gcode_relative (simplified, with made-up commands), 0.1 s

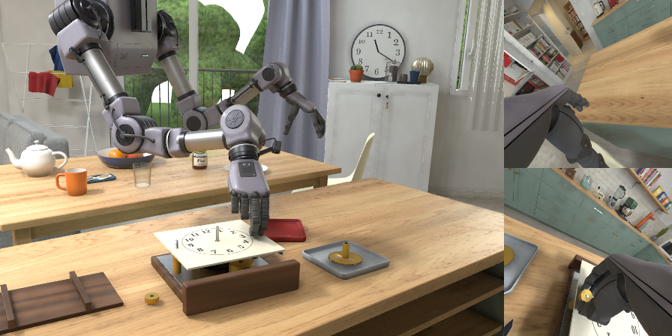R 607 -435 943, -1 0 -100, 50 -86 -1, 17, tips 16 31 124, 22 63 125, 5 63 125, -11 40 63, -27 38 57. L 550 280 1026, 0 0 -100, -100 0 0, 96, tips 15 12 123, 26 -105 124, 5 -106 125, -16 -106 122, -40 -102 103. Base. Camera 889 -1375 1301, -29 93 -23, 95 30 2

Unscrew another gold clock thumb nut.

T1 G91 G1 X-0.2 Y0.4 Z-0.2 A0.1 B-0.1 C11.0 S1.7
T1 M100 (thumb) -0.5 1.3 0.2
T1 M100 (index) -0.1 -1.6 -0.1
T1 M100 (middle) 0.0 -1.4 0.1
T1 M100 (little) -0.1 0.0 -1.7
